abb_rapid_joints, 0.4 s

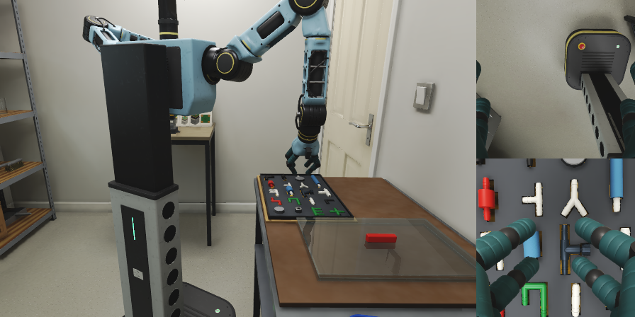R joints -6 134 -81 133 -114 -27 -89, 190 -434 112, 40 22 -89, 49 -87 0, 29, tips 19 -23 131, 19 23 131, -19 22 131, -19 -22 131. L joints -10 121 14 126 -63 75 -51, 369 299 294, 0 0 -100, 0 -100 0, 112, tips 19 66 131, 19 -66 131, -19 -66 131, -19 66 131. Torso joints 795. Base. Camera -752 -724 430, 83 47 -29, 50 -87 1
T_ROB_R: MoveAbsJ [-5.9,134.2,-80.8,133.5,-113.8,-27.0,-88.9], vmax, fine, tool0;
T_ROB_R: g_MoveTo 29.3;
T_ROB_R: Set_thumb [18.6,-22.8,130.9];
T_ROB_R: Set_index [18.6,22.7,130.9];
T_ROB_R: Set_middle [-18.6,22.0,130.8];
T_ROB_R: Set_ring [-18.6,-22.4,130.7];
T_ROB_L: MoveAbsJ [-9.6,120.8,14.2,126.4,-63.2,74.8,-50.7], vmax, fine, tool0;
T_ROB_L: g_MoveTo 111.7;
T_ROB_L: Set_thumb [18.6,66.1,131.0];
T_ROB_L: Set_index [18.6,-66.1,131.0];
T_ROB_L: Set_middle [-18.6,-66.1,131.0];
T_ROB_L: Set_ring [-18.6,66.1,131.0];
Set_torso [794.6];
Set_base [0.0,0.0,0.0];

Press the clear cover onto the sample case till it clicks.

T_ROB_R: MoveAbsJ [-5.9,132.9,-82.4,131.6,-115.5,-31.7,-88.4], vmax, fine, tool0;
T_ROB_R: g_MoveTo 29.5;
T_ROB_R: Set_thumb [18.6,-23.3,130.7];
T_ROB_R: Set_index [18.6,22.9,130.8];
T_ROB_R: Set_middle [-18.6,21.6,130.4];
T_ROB_R: Set_ring [-18.6,-22.8,130.8];
